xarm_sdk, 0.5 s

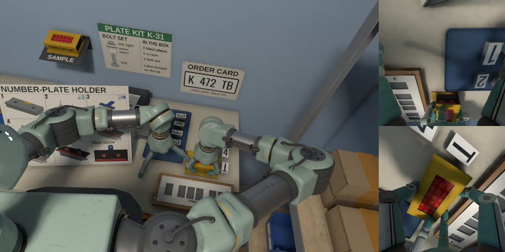R 426 -342 29, 11 -2 -99, -98 15 -11, 73, tips 0 -55 147, 31 25 145, -31 25 145. L 451 -181 31, 0 -2 -100, 93 36 -1, 142, tips 0 109 127, 94 -55 130, -95 -55 129. Base. Camera -55 -214 800, 66 -8 -75, -1 -100 9
right.set_servo_cartesian([426.4, -341.6, 28.7, -173.6, 0.0, -98.8])
right.set_gripper_position(438)
right.move_thumb(0.0, -54.9, 146.6)
right.move_index(30.7, 25.1, 145.1)
right.move_middle(-30.6, 24.9, 145.1)
left.set_servo_cartesian([450.5, -181.0, 30.7, -179.6, 1.0, 111.1])
left.set_gripper_position(850)
left.move_thumb(0.0, 109.4, 126.9)
left.move_index(93.6, -54.8, 129.8)
left.move_middle(-95.3, -55.2, 128.6)
base.move(0.0, 0.0, 0.0)

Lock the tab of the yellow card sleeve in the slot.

right.set_servo_cartesian([427.0, -341.4, 27.2, -173.2, 0.0, -98.8])
right.set_gripper_position(570)
right.move_thumb(0.0, -53.0, 146.6)
right.move_index(48.3, 27.3, 146.4)
right.move_middle(-50.1, 26.9, 146.4)
left.set_servo_cartesian([450.5, -180.9, 26.6, -179.9, 0.3, 111.2])
left.move_thumb(0.0, 110.0, 126.3)
left.move_index(95.1, -55.7, 128.1)
left.move_middle(-95.5, -55.3, 128.4)
